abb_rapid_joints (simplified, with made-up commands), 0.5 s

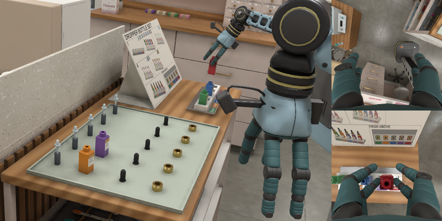R joints 100 119 -92 65 -78 70 -128, 226 -784 1021, 48 -15 -86, -31 -95 -1, 38, tips 19 -27 131, 19 27 131, -19 21 131, -19 -21 131. L joints 160 85 -131 112 -74 115 -62, 357 403 1162, 0 0 -100, 0 -100 0, 112, tips 19 66 131, 19 -66 131, -19 -66 131, -19 66 131. Torso joints 727. Base. Camera 564 903 1459, -10 -92 -38, -99 6 10
T_ROB_R: MoveAbsJ [99.7,119.1,-92.1,65.4,-78.3,69.7,-128.3], v10, fine, tool0;
T_ROB_R: g_MoveTo 37.7;
T_ROB_R: Set_thumb [18.6,-27.0,130.8];
T_ROB_R: Set_index [18.6,27.0,131.4];
T_ROB_R: Set_middle [-18.6,20.8,130.8];
T_ROB_R: Set_ring [-18.6,-20.6,131.5];
T_ROB_L: MoveAbsJ [159.9,85.4,-131.2,111.8,-74.1,114.6,-62.0], v10, fine, tool0;
T_ROB_L: g_MoveTo 111.7;
T_ROB_L: Set_thumb [18.6,66.1,131.0];
T_ROB_L: Set_index [18.6,-66.1,131.0];
T_ROB_L: Set_middle [-18.6,-66.1,131.0];
T_ROB_L: Set_ring [-18.6,66.1,131.0];
Set_torso [726.6];
Set_base [0.0,0.0,0.0];

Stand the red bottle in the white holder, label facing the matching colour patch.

T_ROB_R: MoveAbsJ [106.6,115.1,-104.1,51.3,-73.8,65.5,-139.1], v150, fine, tool0;
T_ROB_R: g_MoveTo 37.9;
T_ROB_R: Set_thumb [18.6,-27.0,130.7];
T_ROB_R: Set_index [18.6,27.1,131.4];
T_ROB_R: Set_middle [-18.6,9.0,127.2];
T_ROB_R: Set_ring [-18.6,-9.0,127.7];
T_ROB_L: MoveAbsJ [160.0,85.1,-131.1,111.5,-73.9,114.8,-62.0], v10, fine, tool0;
Set_torso [724.5];
Set_base [0.1,0.1,0.0];
